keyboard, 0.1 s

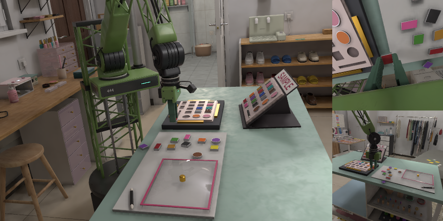R -14 446 1104, -1 100 0, -21 0 -98, 25. Base. Camera 495, -3 34 94, 100 10 0

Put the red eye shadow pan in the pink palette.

> d12 w20 x25
